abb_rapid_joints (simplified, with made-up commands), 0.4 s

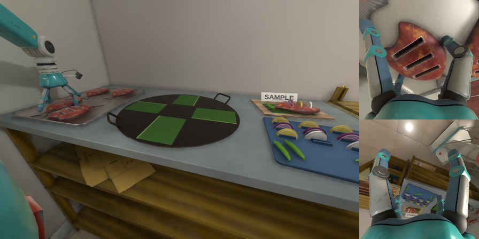R joints 144 104 -115 124 121 -99 -46, 301 -379 310, 0 0 -100, 0 100 0, 126, tips 0 -73 123, 72 0 123, 0 72 123, -72 0 123. L joints 47 102 -97 58 -43 57 -105, 240 793 20, 1 0 -100, 55 -83 0, 105, tips 0 60 124, 92 0 112, 0 -58 124, -95 0 110. Torso joints 416. Base. Head 40 27. Camera 147 59 218, 68 57 -45, 64 -77 0
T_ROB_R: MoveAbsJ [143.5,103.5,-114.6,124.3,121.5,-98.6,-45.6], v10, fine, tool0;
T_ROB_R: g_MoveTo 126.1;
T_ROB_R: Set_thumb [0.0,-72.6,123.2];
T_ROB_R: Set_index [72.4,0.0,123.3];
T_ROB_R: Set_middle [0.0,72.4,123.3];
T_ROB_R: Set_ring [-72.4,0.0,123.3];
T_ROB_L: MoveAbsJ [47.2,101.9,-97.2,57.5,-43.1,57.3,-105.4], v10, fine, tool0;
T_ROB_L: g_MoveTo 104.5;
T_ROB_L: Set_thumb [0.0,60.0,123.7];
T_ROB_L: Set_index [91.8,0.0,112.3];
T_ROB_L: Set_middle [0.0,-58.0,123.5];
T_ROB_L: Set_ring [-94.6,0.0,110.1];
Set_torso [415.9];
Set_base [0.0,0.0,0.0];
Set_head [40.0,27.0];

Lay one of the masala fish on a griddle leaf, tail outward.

T_ROB_R: MoveAbsJ [143.5,103.6,-114.6,124.3,121.5,-98.6,-45.6], v10, fine, tool0;
T_ROB_L: MoveAbsJ [47.9,102.9,-96.9,58.4,-44.1,57.9,-104.7], v20, fine, tool0;
T_ROB_L: g_MoveTo 84.9;
T_ROB_L: Set_thumb [0.0,47.8,123.8];
T_ROB_L: Set_index [86.0,0.0,116.9];
T_ROB_L: Set_middle [0.0,-41.6,123.8];
T_ROB_L: Set_ring [-85.6,0.0,117.0];
Set_base [-0.2,0.0,0.0];
